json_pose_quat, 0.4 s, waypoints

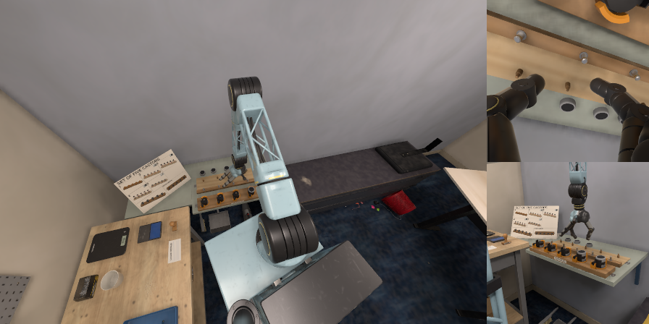R 630 -102 984, 19 1 -98, -4 100 0, 60, tips 0 -43 176, 30 124 158, 0 41 178, -30 122 159. Base. Camera 6 168 2049, 54 -28 -79, -47 -89 0
{"arm": {"position": [0.630, -0.102, 0.984], "rotation": [0.095, -0.019, 0.995, 0.001], "gripper": 0.060, "thumb": [0.000, -0.043, 0.176], "index": [0.030, 0.124, 0.158], "middle": [0.000, 0.041, 0.178], "ring": [-0.030, 0.122, 0.159]}, "base": [0.000, 0.000, 0.000]}

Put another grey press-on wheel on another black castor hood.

{"arm": {"position": [0.786, -0.088, 0.958], "rotation": [0.103, 0.019, 0.994, -0.003], "gripper": 0.061, "thumb": [0.000, -0.044, 0.176], "index": [0.030, 0.125, 0.157], "middle": [0.000, 0.040, 0.178], "ring": [-0.030, 0.126, 0.155]}}
